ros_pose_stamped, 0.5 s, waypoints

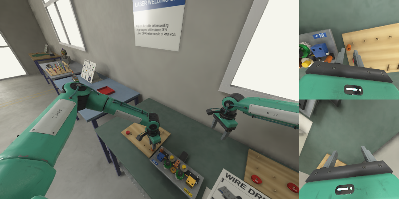R 647 -247 191, 0 -1 -100, 93 37 0, 78. L 547 115 65, 0 -1 -100, 74 67 -1, 29. Base. Camera 143 23 686, 81 22 -55, 26 -96 0
right_pose: {position: {x: 0.6472, y: -0.2472, z: 0.1909}, orientation: {x: 0.563, y: 0.826, z: -0.002, w: 0.002}}
right_gripper: {position: 0.0782}
left_pose: {position: {x: 0.5471, y: 0.1148, z: 0.0655}, orientation: {x: -0.403, y: -0.915, z: 0.004, w: 0.000}}
left_gripper: {position: 0.0288}
base: {forward: 0.0000, left: 0.0000, turn_left: 0.000}

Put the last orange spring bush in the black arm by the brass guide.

right_pose: {position: {x: 0.6473, y: -0.2473, z: 0.1907}, orientation: {x: 0.563, y: 0.826, z: -0.002, w: 0.002}}
left_pose: {position: {x: 0.5465, y: 0.1130, z: 0.0353}, orientation: {x: -0.403, y: -0.915, z: 0.004, w: 0.000}}
base: {forward: 0.0000, left: 0.0002, turn_left: 0.000}
